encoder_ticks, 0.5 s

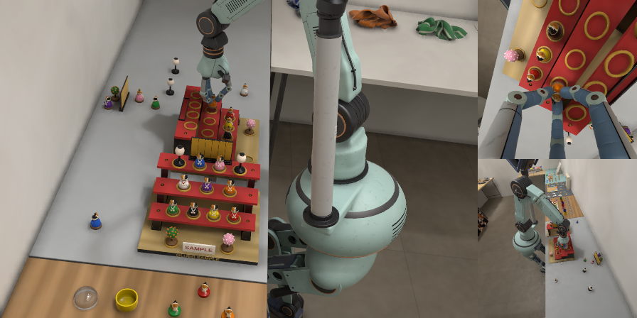R joints 1 9 118 -3 46 -28, 367 -15 876, -7 -3 -100, 87 48 -7, 12, tips 0 -15 146, 12 7 145, -12 7 145. Torso joints 171. Base. Camera -382 1190 1808, 36 -69 -63, -83 -54 11
2058,2145,3392,2018,2572,1729,12,0,-15,146,12,7,145,-12,7,145,171,0,0,2048

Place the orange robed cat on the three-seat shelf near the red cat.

2054,2152,3398,2014,2559,1705,0,0,-4,140,-2,-1,137,2,-1,137,171,0,0,2048
